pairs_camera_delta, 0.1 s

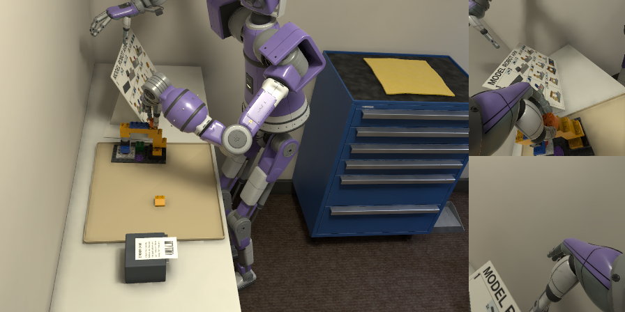R -439 -421 1722, -44 80 40, -77 -11 -63, 96, tips 15 -12 123, 21 106 124, 4 106 125, -13 107 122. L -277 -124 1676, -11 78 62, 33 61 -72, 25, tips 15 -26 124, 24 -66 125, 6 -66 125, -10 -42 56. Base. Camera 1990, 11 -78 -62

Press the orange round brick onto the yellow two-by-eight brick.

R: position x=+0 y=+0 z=+0 thumb thumb_x=+0 thumb_y=+0 thumb_z=+0 ring ring_x=+0 ring_y=+0 ring_z=+0 | L: position x=-3 y=+4 z=+3 rotation rx=-0.1 ry=+0.4 rz=+0.3 grip=-14 thumb thumb_x=+1 thumb_y=-14 thumb_z=-3 index index_x=-1 index_y=+6 index_z=-2 middle middle_x=+0 middle_y=+7 middle_z=-2 ring ring_x=+0 ring_y=+0 ring_z=+0 | base forward=+0 left=+0 turn_left=+0.0
